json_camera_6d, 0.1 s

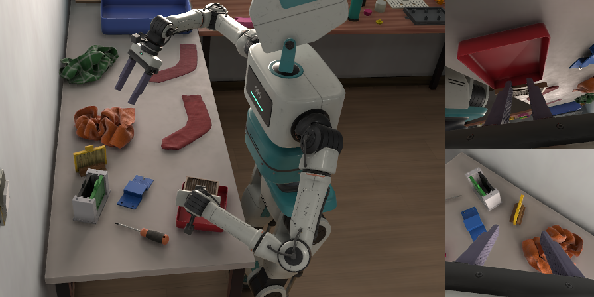R -330 -186 1960, -50 82 27, -59 -55 59, 83. L -75 160 1860, -2 3 100, -99 -17 -1, 29. Base. Camera 1403, 7 -77 -64
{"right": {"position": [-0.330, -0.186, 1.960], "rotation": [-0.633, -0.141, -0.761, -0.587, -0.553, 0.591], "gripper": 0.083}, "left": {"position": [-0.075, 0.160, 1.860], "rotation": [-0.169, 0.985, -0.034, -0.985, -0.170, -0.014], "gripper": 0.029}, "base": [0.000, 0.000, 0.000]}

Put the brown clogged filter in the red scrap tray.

{"right": {"position": [-0.327, -0.198, 1.962], "rotation": [-0.646, -0.154, -0.748, -0.566, -0.561, 0.604], "gripper": 0.083}, "left": {"position": [-0.066, 0.167, 1.865], "rotation": [-0.104, 0.994, -0.009, -0.995, -0.104, 0.005], "gripper": 0.000}, "base": [0.000, 0.000, 0.000]}
